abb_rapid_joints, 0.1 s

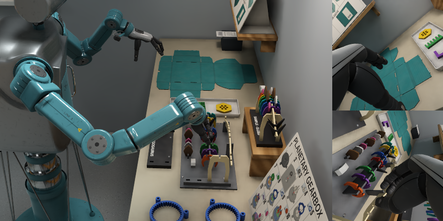R joints 62 42 -33 79 79 -76 -73, 623 -288 157, 43 -9 -90, 14 99 -3, 18, tips 15 30 125, 21 63 125, 4 63 126. L joints 24 39 3 137 33 -96 26, 471 307 187, 21 0 -98, -98 0 -21, 96, tips 15 12 123, 21 -106 124, 4 -106 125. Torso joints 278. Base. Camera 360 -1424 1013, 9 84 -54, 99 -11 0
T_ROB_R: MoveAbsJ [61.9,41.5,-32.5,78.7,78.7,-75.5,-72.9], vmax, fine, tool0;
T_ROB_R: g_MoveTo 17.5;
T_ROB_R: Set_thumb [15.1,30.5,124.7];
T_ROB_R: Set_index [21.4,63.1,125.3];
T_ROB_R: Set_middle [4.5,62.9,125.7];
T_ROB_L: MoveAbsJ [23.8,38.5,2.6,136.5,33.3,-96.1,25.5], vmax, fine, tool0;
T_ROB_L: g_MoveTo 96.0;
T_ROB_L: Set_thumb [15.2,12.0,123.1];
T_ROB_L: Set_index [21.2,-105.6,124.2];
T_ROB_L: Set_middle [4.1,-106.2,125.3];
Set_torso [278.4];
Set_base [0.0,0.0,0.0];

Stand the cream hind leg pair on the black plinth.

T_ROB_R: MoveAbsJ [66.9,39.7,-31.5,62.9,81.1,-77.1,-84.0], vmax, fine, tool0;
T_ROB_R: Set_thumb [15.3,30.4,124.7];
T_ROB_R: Set_index [21.4,62.7,126.0];
T_ROB_R: Set_middle [4.5,63.0,125.6];
T_ROB_L: MoveAbsJ [23.8,38.6,2.5,136.5,33.2,-96.1,25.5], vmax, fine, tool0;
